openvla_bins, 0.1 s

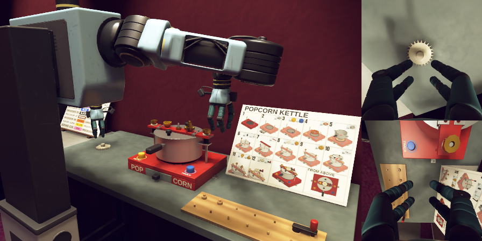R 140 20 922, 1 97 25, 56 -21 80, 30, tips 19 -23 131, 19 22 131, -19 23 131, -19 -23 131. L -424 69 1362, 2 97 24, 42 21 -88, 33, tips 18 25 131, 19 -25 131, -19 -24 131, -19 25 131. Base. Camera 1301, -1 -97 -25

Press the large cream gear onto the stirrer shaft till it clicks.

128 128 128 128 128 128 68 128 128 128 128 128 128 128 128 128 128 128 128 128 128 128 128 128 128 76 128 128 128 128 128 128 128 128 128 128 128 128 128 128 128
